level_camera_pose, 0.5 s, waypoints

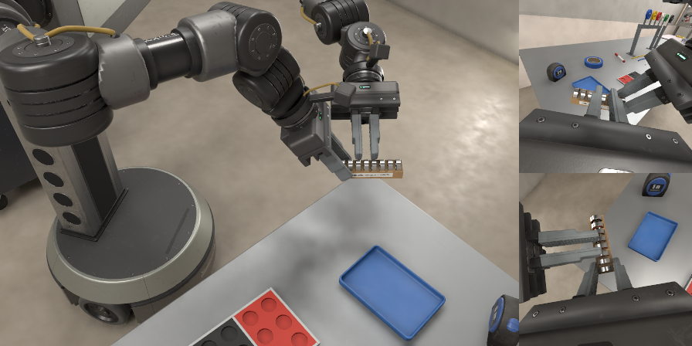R 138 575 543, 61 79 -8, -9 -4 -100, 27. L 174 551 553, -6 27 -96, -99 10 9, 13. Camera 1554, 0 74 67, 100 0 0
R535644386561579492491496400027 L543638388494527404401510509013

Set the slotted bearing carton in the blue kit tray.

R535644385561579491490496401019 L544632399
